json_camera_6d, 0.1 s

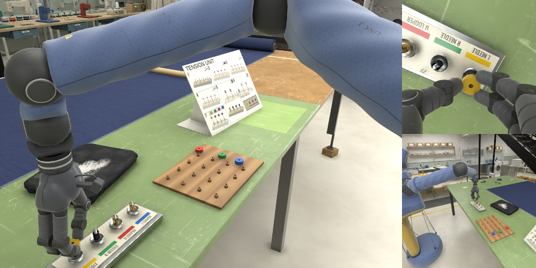R -269 221 683, 0 90 43, -17 42 -89, 16, tips 0 -20 176, 15 19 177, -15 18 177. Base. Camera 1422, 0 -90 -43
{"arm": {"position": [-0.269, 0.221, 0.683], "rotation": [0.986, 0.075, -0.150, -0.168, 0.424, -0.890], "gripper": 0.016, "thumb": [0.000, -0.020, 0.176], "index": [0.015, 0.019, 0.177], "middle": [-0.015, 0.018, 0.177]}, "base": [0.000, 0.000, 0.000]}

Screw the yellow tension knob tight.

{"arm": {"position": [-0.268, 0.221, 0.682], "rotation": [0.847, 0.230, -0.480, -0.532, 0.363, -0.765], "gripper": 0.001, "thumb": [0.000, -0.003, 0.169], "index": [0.015, 0.007, 0.173], "middle": [-0.015, 0.008, 0.173]}, "base": [0.000, 0.000, 0.000]}
